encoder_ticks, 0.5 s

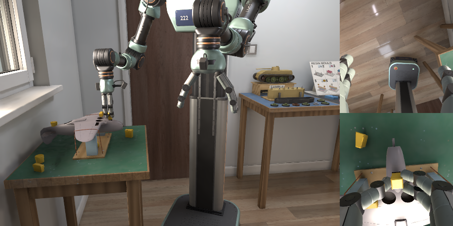R joints -9 24 110 26 -98 -16, 376 -331 145, 2 3 -100, 91 41 3, 12, tips 0 -14 145, 12 15 147, -12 16 146. L joints 41 -13 67 -10 -108 95, 605 131 266, 0 0 -100, 0 -100 0, 126, tips 0 75 145, 12 -74 147, -12 -74 147. Torso joints 919. Base. Camera 1271 264 428, -91 -33 -26, -34 94 -1
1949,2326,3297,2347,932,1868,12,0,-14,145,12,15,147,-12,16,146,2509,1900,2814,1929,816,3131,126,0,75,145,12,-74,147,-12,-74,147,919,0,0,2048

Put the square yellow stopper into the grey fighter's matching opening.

1948,2317,3281,2336,947,1858,0,0,-5,141,12,6,144,-12,9,144,2509,1900,2814,1929,816,3131,126,0,75,145,12,-74,147,-12,-74,147,919,0,0,2048
